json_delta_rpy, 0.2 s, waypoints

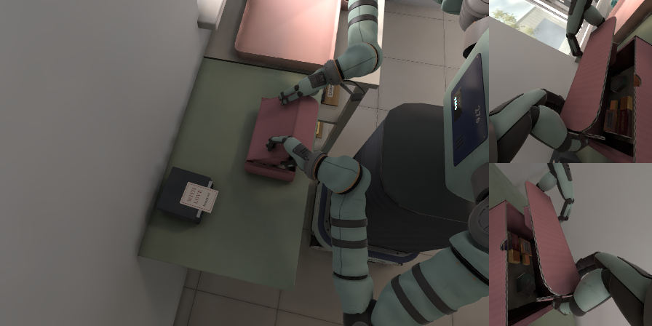R 461 -82 119, 48 -1 -88, 72 58 39, 36, tips 14 16 104, 18 65 106, 4 63 105. L 467 89 118, 48 -1 -88, -68 62 -38, 37, tips 14 -15 105, 18 -65 105, 3 -64 105. Base. Camera 480 389 819, 9 -35 -93, -98 -21 -2

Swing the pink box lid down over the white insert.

{"right": {"position": {"x": -0.3, "y": -0.4, "z": -1.9}, "rotation": {"roll": -0.4, "pitch": -0.2, "yaw": -0.1}, "grip": 0.41, "thumb": {"thumb_x": 2.2, "thumb_y": 2.4, "thumb_z": -0.4}, "index": {"index_x": 0.1, "index_y": -2.5, "index_z": 0.0}, "middle": {"middle_x": 0.0, "middle_y": 0.2, "middle_z": 0.0}}, "left": {"position": {"x": -0.9, "y": 0.1, "z": -2.0}, "rotation": {"roll": 0.1, "pitch": -0.2, "yaw": -0.1}, "grip": 0.41, "thumb": {"thumb_x": 1.9, "thumb_y": -1.8, "thumb_z": -0.2}, "index": {"index_x": 0.0, "index_y": 2.5, "index_z": 0.9}, "middle": {"middle_x": 0.0, "middle_y": -0.6, "middle_z": -0.1}}, "base": {"forward": 0.0, "left": 0.1, "turn_left": 0.0}}
